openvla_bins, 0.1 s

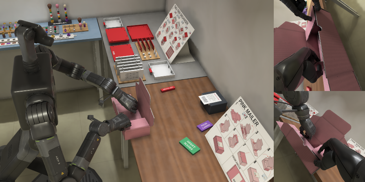R -65 186 1652, 31 48 82, 63 -75 20, 15, tips 15 24 125, 15 65 125, 7 43 71, -10 41 63, -21 39 58. L -20 113 1818, 41 41 81, -65 -50 58, 0, tips 16 -36 106, 19 -51 107, 6 -45 62, -10 -43 56, -22 -42 51. Base. Camera 2088, 1 -76 -65

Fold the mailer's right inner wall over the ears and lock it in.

127 130 128 124 118 126 47 128 124 128 128 132 128 128 128 129 128 128 128 127 129 129 128 128 128 128 128 128 0 128 128 128 128 128 128 128 128 128 128 128 128 128 128 128 128 128 128
